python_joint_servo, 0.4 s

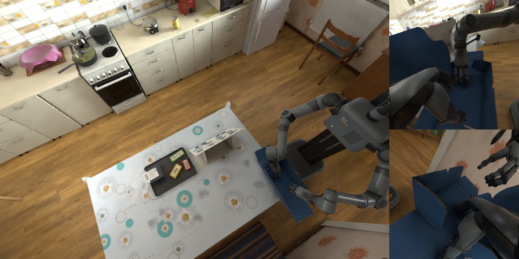R joints 41 25 -39 84 71 -75 -53, 572 -17 19, 5 -2 -100, -9 100 -2, 96, tips 17 -14 122, 29 106 123, 6 107 124, -18 107 121. L joints 28 45 -16 104 82 -83 -11, 546 172 130, -28 -19 -94, -60 80 2, 62, tips 17 -8 124, 27 -86 125, 6 -86 125, -16 -87 121. Torso joints 596. Base. Camera 1182 35 1403, -13 -43 -89, -90 42 -7
right.servo_j([0.709, 0.435, -0.679, 1.473, 1.238, -1.315, -0.925])
right.gripper.move(0.096)
right.move_thumb(0.017, -0.014, 0.122)
right.move_index(0.029, 0.106, 0.123)
right.move_middle(0.006, 0.107, 0.124)
right.move_ring(-0.018, 0.107, 0.121)
left.servo_j([0.483, 0.786, -0.282, 1.809, 1.439, -1.445, -0.191])
left.gripper.move(0.062)
left.move_thumb(0.017, -0.008, 0.124)
left.move_index(0.027, -0.086, 0.125)
left.move_middle(0.006, -0.086, 0.125)
left.move_ring(-0.016, -0.087, 0.121)
torso.move(0.596)
base.move(0.000, 0.000, 0.000)

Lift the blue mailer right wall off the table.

right.servo_j([0.704, 0.422, -0.690, 1.438, 1.231, -1.294, -0.948])
right.move_thumb(0.017, -0.013, 0.122)
right.move_middle(0.006, 0.107, 0.125)
left.servo_j([0.489, 0.782, -0.284, 1.796, 1.441, -1.446, -0.196])
left.move_thumb(0.017, -0.007, 0.124)
left.move_ring(-0.016, -0.086, 0.121)
base.move(0.000, 0.000, -0.001)
